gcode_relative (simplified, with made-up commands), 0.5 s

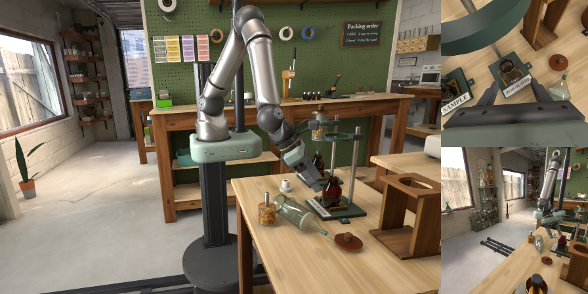R 542 237 93, 25 53 -81, 88 -48 -5, 69. Base. Camera 1150 -116 394, -95 13 -27, 14 99 -5

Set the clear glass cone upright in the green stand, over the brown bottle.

G91 G1 X21.9 Y-33.4 Z12.3 A-11.5 B8.0 C-14.7 S69.5
